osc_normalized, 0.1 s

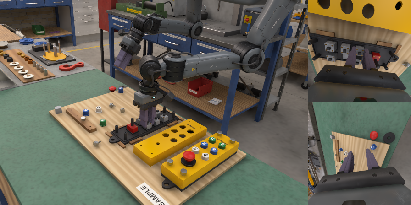R 431 -250 149, 54 -1 -84, -78 -39 -49, 38. L 509 86 52, 0 0 -100, 99 11 0, 23. Base. Camera 986 750 565, -53 -71 -47, -81 58 5

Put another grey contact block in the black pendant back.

[0.000, 0.000, 0.000, 0.000, 0.000, 0.000, 0.20, 0.000, 0.000, 0.000, 0.000, 0.000, 0.000, 0.20, 0.000, 0.000, 0.000]
